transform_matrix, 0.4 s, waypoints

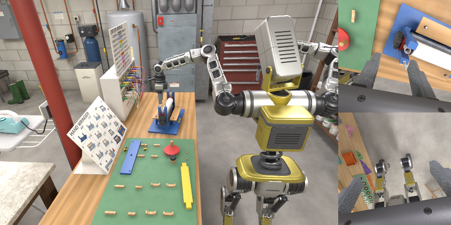R 395 -81 361, 0 0 -100, 0 -100 0, 110. L 324 560 251, 0 1 -100, 100 2 0, 45. Base. Camera -818 391 833, 86 9 -50, 8 -100 -4
right matrix: 1.000 0.000 0.000 0.395 0.000 -1.000 0.000 -0.081 0.000 0.000 -1.000 0.361; gripper: 0.110
left matrix: -0.022 1.000 -0.003 0.324 1.000 0.022 0.007 0.560 0.007 -0.003 -1.000 0.251; gripper: 0.045
base: 0.000 0.000 0.000

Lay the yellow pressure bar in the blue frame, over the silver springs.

right matrix: 1.000 0.000 0.000 0.395 0.000 -1.000 0.000 -0.080 0.000 0.000 -1.000 0.361
left matrix: -0.444 0.896 -0.007 0.194 0.896 0.444 0.007 0.548 0.010 -0.003 -1.000 0.220; gripper: 0.058
